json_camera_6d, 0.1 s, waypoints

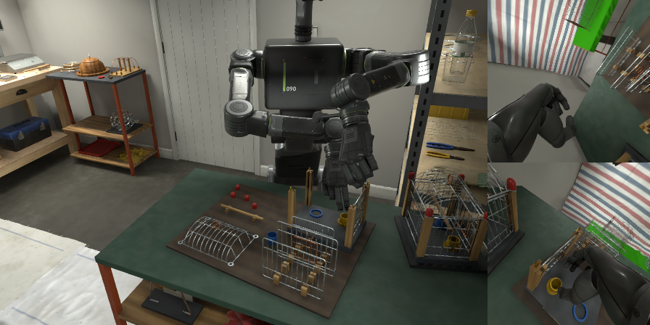R 310 120 1123, 23 88 41, -28 46 -84, 41, tips 15 19 125, 24 75 126, 6 74 125, -10 40 66, -22 39 60. L 289 48 861, 50 83 22, 53 -50 68, 5, tips 17 -33 106, 18 -61 108, 7 -44 74, -10 -41 66, -22 -39 60. Base. Camera 757, -4 -88 -47
{"right": {"position": [0.310, 0.120, 1.123], "rotation": [0.931, -0.077, -0.356, -0.283, 0.461, -0.841], "gripper": 0.041, "thumb": [0.015, 0.019, 0.125], "index": [0.024, 0.075, 0.126], "middle": [0.006, 0.074, 0.125], "ring": [-0.010, 0.040, 0.066], "little": [-0.022, 0.039, 0.060]}, "left": {"position": [0.289, 0.048, 0.861], "rotation": [-0.680, 0.226, 0.697, 0.532, -0.503, 0.681], "gripper": 0.005, "thumb": [0.017, -0.033, 0.106], "index": [0.018, -0.061, 0.108], "middle": [0.007, -0.044, 0.074], "ring": [-0.010, -0.041, 0.066], "little": [-0.022, -0.039, 0.060]}, "base": [0.000, 0.000, 0.000]}

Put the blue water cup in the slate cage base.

{"right": {"position": [0.295, 0.096, 1.106], "rotation": [0.931, -0.076, -0.356, -0.284, 0.461, -0.841], "gripper": 0.042, "thumb": [0.015, 0.019, 0.125], "index": [0.024, 0.074, 0.126], "middle": [0.006, 0.074, 0.125], "ring": [-0.010, 0.040, 0.066], "little": [-0.021, 0.039, 0.060]}, "left": {"position": [0.288, 0.048, 0.861], "rotation": [-0.680, 0.221, 0.699, 0.533, -0.506, 0.678], "gripper": 0.005, "thumb": [0.017, -0.033, 0.106], "index": [0.018, -0.061, 0.108], "middle": [0.007, -0.044, 0.074], "ring": [-0.010, -0.040, 0.065], "little": [-0.021, -0.039, 0.060]}, "base": [0.000, 0.000, 0.000]}
